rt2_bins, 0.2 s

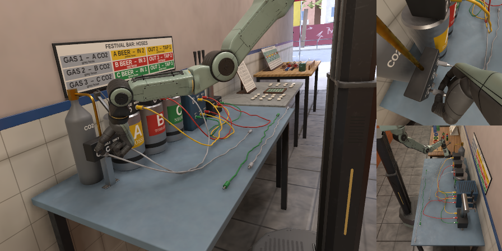R 706 365 948, 56 39 -73, -19 -80 -57, 2, tips 24 41 128, 24 70 131, 8 55 75, -14 53 67. Base. Camera 130 1064 1309, 32 -90 -31, -95 -31 -9

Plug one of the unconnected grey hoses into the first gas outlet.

0 130 129 128 128 124 124 255 128 128 128 128 128 128 128 128 128 128 128 128 128 128 128
